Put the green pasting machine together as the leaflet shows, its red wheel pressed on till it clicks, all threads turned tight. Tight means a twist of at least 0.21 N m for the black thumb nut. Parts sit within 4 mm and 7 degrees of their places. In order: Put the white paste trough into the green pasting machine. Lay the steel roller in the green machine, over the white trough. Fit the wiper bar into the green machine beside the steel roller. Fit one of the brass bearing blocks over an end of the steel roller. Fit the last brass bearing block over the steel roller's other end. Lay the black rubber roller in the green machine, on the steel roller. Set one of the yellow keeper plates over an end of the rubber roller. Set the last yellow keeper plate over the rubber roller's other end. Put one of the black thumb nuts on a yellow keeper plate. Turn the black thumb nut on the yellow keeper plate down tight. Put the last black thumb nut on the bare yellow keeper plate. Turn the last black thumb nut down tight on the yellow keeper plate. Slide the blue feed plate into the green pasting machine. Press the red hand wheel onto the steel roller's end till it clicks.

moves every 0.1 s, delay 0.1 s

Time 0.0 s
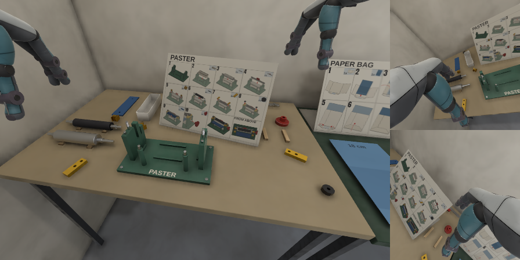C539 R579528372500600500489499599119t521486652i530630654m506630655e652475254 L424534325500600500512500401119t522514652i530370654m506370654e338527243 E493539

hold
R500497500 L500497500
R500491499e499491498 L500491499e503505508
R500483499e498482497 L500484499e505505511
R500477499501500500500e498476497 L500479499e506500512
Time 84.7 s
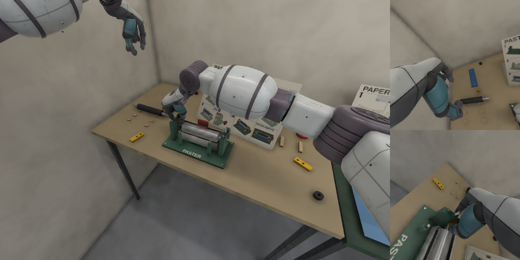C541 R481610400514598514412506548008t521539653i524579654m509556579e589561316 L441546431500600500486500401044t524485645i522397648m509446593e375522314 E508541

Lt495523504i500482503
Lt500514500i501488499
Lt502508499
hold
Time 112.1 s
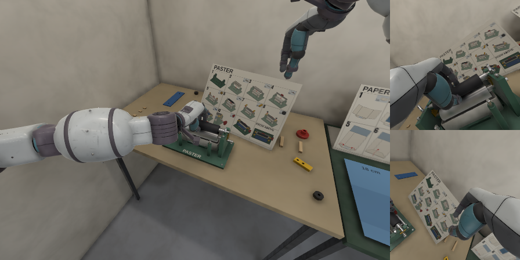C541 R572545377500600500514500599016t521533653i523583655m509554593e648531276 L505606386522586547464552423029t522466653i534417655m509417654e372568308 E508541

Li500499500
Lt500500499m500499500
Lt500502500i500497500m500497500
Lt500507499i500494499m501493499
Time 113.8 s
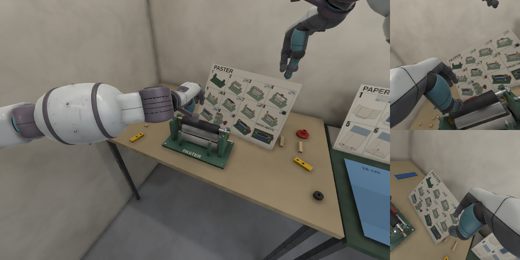C541 R572545377500600500514500599016t521533653i523583655m509554593e647531276 L499586386519588544473548417049t522477653i533407654m509408654e369557309 E508541

L440517510485472496500e486499488
L440521510485472496500e490499490
L441522510486472498500e492499492
L441522510487471499500e495500495
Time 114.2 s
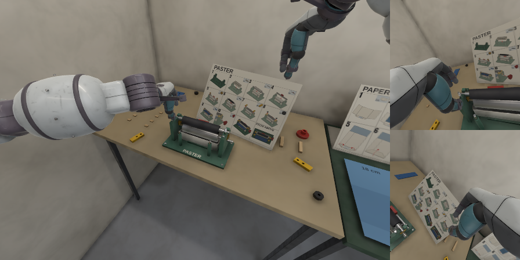C541 R572545377500600500514500599016t521533653i523583655m509554593e648531276 L474592389512595530511529405049t522477653i533407654m509408654e363555304 E508541

L441522510487471500500e497501497
L441523510487471501500e498502498
L442524510488471502500e502502501
L446526509489473503500e503504502
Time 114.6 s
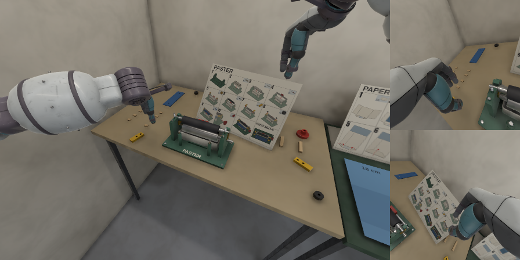C541 R572544377500600500514500599016t521533653i523583655m509554593e648531276 L449601392505599515550511414049t522477653i533407654m509408654e361555302 E508541

L458527507491479503500e504507503
L471528505494485502500e504509502
L485527502497492502500e503508501
L495523500
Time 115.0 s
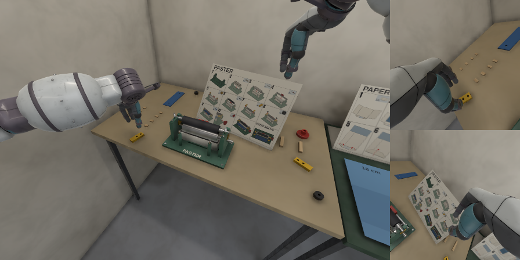C541 R572545377500600500514500599016t521533653i523583655m509554593e648531276 L430612395500600502574502433049t522477653i533407654m509408654e362558302 E508541

L500514500
hold
L500500500
hold
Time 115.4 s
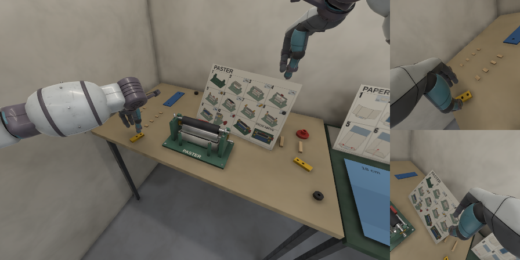C541 R572545377500600500514500599016t521533653i523583655m509554593e648531276 L429618395498600501575502434049t522476653i533407654m509408654e362560302 E508541

hold
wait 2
L501512500t500498500i500503500m500503500
L502523500t500496500i500504500m500504500
L503530500t500497500i500501500m500501500
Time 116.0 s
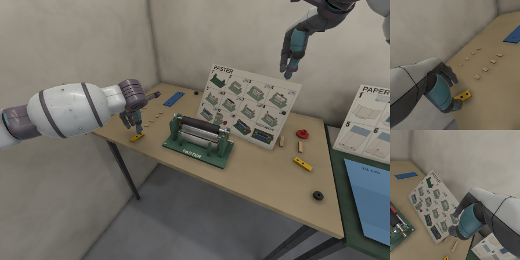C541 R572545377500600500514500599016t521533653i523583655m509554593e648531276 L429622395498600501575502434047t522476653i533409654m509409654e363561302 E508541

L503527500500500499500t501485498i500506499m500506498
L501522499t500499500i500501500m500501500e502506500
L500514500t500495500i500504500m500504500
Lt499506501i500499501m500498501
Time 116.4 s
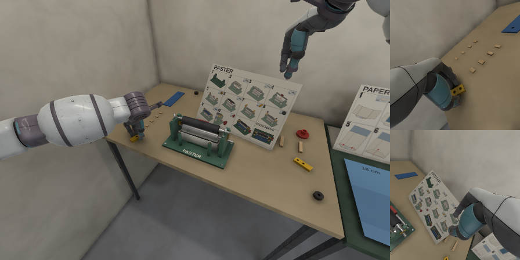C541 R572545377500600500514500599016t521533653i523583655m509554593e648531276 L430632395499600501576501435034t522468652i533413654m509413653e364565302 E508541

L500504499
Lt499506501
Lt499507501
L500503499t499504501i500502500m500501500
L500502499t500499501i500505500m500504500
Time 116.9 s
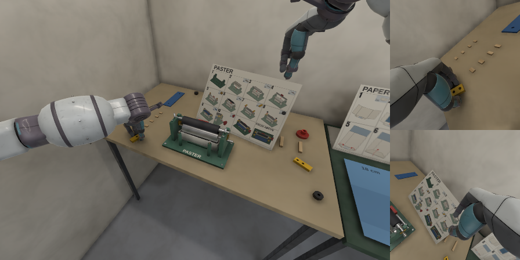C541 R572545377500600500514500599016t521533653i523583655m509554593e648531276 L430632395500600501576501435036t522468652i533413655m509412654e364565302 E508541

L500501499
Lt500498501i500505500m500504500
Lt499497500i500505500m500504500
Lt499496500i500505500m500504500
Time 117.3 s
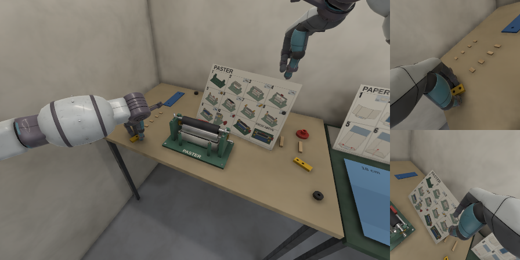C541 R572545377500600500514500599016t521533653i523583655m509554593e648531276 L430632395500600501576501435030t522467653i533418655m509415654e364565302 E508541

Lt499496500i500506500m500504500
Lt500495500i500506500m500504500
Lt500495500i500506500m500504500
Lt500499499i500501499m500504500
